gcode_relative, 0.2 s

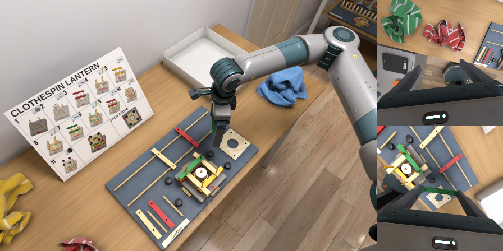R 524 -405 140, 1 -1 -100, 38 -92 1, 114. L 678 244 304, 0 0 -100, 0 -100 0, 128. Base. Camera 444 99 898, 18 -52 -83, -93 -37 3

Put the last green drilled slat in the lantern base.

T1 G91 G1 X-14.9 Y49.5 Z0.2 A-0.2 B0.2 C-15.3 S103.9
